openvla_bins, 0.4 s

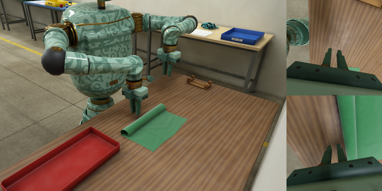R -33 68 970, 3 89 45, 77 26 -58, 18. L 123 -115 1128, -3 87 49, 77 33 -54, 18. Base. Camera 571, 2 -87 -50

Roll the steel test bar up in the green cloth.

149 134 111 128 128 128 41 128 128 128 128 128 128 41 128 128 128
